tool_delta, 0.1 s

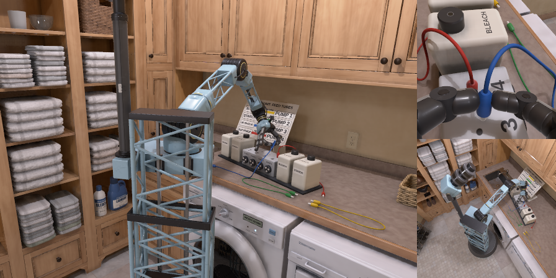R 400 526 1778, 26 63 -73, -93 -3 -37, 10, tips 0 -19 157, 30 98 175, 0 14 160, -30 104 173. Base. Camera 1669, 1 27 96, 100 -2 0

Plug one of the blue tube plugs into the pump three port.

R495499502500502500490t500515492i500500500m500477486r500504497 B500500500
